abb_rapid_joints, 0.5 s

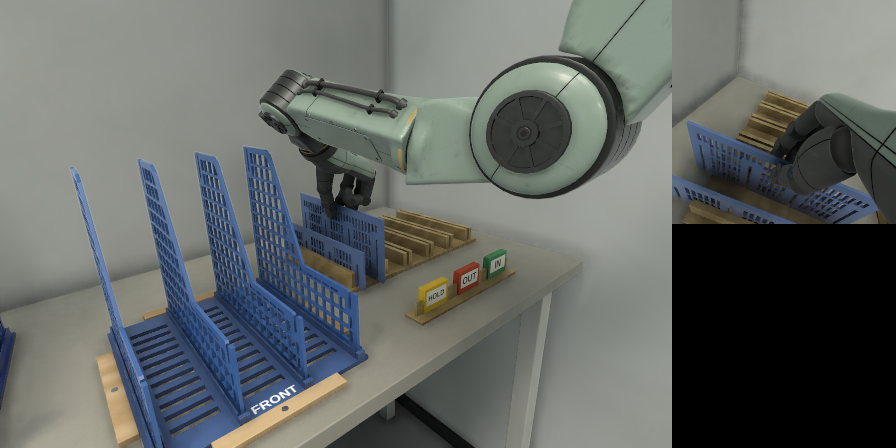R joints -9 27 74 -42 -87 101, 732 -48 119, 34 -5 -94, 2 -100 6, 2, tips 20 45 149, 31 65 150, 8 67 150, -13 48 80. Torso joints 675. Camera 134 346 325, 80 -52 -31, -56 -83 -5
MoveAbsJ [-8.7,26.9,73.8,-42.5,-87.3,100.9], vmax, fine, tool0;
g_MoveTo 1.9;
Set_thumb [19.5,45.1,149.4];
Set_index [31.2,65.5,150.4];
Set_middle [8.2,66.7,150.0];
Set_ring [-13.3,48.3,79.8];
Set_torso [675.0];

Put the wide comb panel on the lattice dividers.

MoveAbsJ [-8.7,27.2,76.8,-42.4,-89.8,98.6], vmax, fine, tool0;
g_MoveTo 0.0;
Set_thumb [20.5,57.1,145.4];
Set_index [29.8,61.1,148.0];
Set_middle [8.2,61.7,148.0];
Set_ring [-13.3,48.4,73.9];
